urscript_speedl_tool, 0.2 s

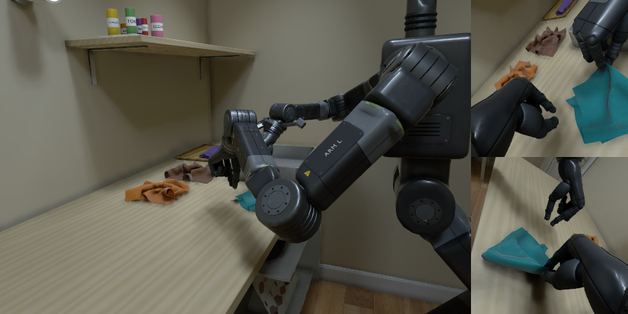R 73 320 1074, -5 100 -8, -79 -9 -60, 0, tips 15 38 125, 17 52 126, 7 45 63, -10 43 56, -22 42 51. L -17 312 960, 12 99 8, 57 0 -82, 1, tips 14 -34 124, 18 -56 127, 6 -44 71, -10 -41 64, -21 -39 58. Base. Camera 1191, 0 24 97, 100 2 0

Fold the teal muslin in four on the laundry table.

speedl(in_tool([0.000, 0.000, 0.000, 0.00, 0.00, 0.00]), a=5) # right
rq_move(255) # right
set_thumb([0.000, 0.000, 0.000]) # right
set_index([0.000, 0.000, 0.000]) # right
set_middle([0.000, 0.000, 0.000]) # right
set_ring([0.000, 0.000, 0.000]) # right
set_little([0.000, 0.000, 0.000]) # right
speedl(in_tool([0.038, -0.015, 0.044, -0.04, -0.04, 0.06]), a=5) # left
rq_move(187) # left
set_thumb([-0.001, 0.028, -0.001]) # left
set_index([-0.010, -0.039, -0.005]) # left
set_middle([0.000, 0.000, 0.005]) # left
set_ring([0.000, 0.000, 0.006]) # left
set_little([-0.001, 0.000, 0.005]) # left
set_base([0.000, 0.000, 0.00])
